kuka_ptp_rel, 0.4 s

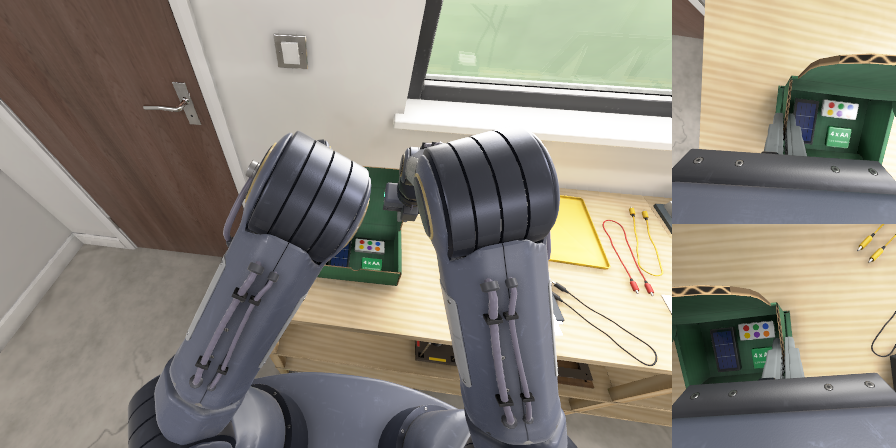R joints -48 51 -49 95 21 37 -1, 545 -106 173, 27 -1 -96, -4 -100 0, 2. L joints -53 57 -59 95 36 40 -12, 547 102 172, 27 1 -96, 2 -100 0, 2. Torso joints 560. Base. Head 6 52. Camera 48 8 766, 61 7 -79, 11 -99 0

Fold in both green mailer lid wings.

R: PTP_REL {A1 0.02, A2 -0.05, A3 0.10, A4 -0.05, A5 -0.18, A6 0.12, A7 -0.11}
R: GRIP(42.4)
L: PTP_REL {A1 -0.13, A2 -0.11, A3 -0.03, A4 0.13, A5 -0.14, A6 -0.09, A7 0.02}
L: GRIP(45.6)
